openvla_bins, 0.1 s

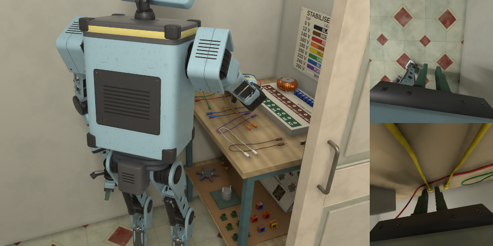R 250 -183 1929, -10 13 99, -99 9 -11, 18. L -390 367 1743, -23 87 44, -14 -48 87, 20. Base. Camera 1682, -2 -86 -52

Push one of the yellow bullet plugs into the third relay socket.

128 129 129 128 128 128 41 128 128 128 128 128 128 47 128 128 128
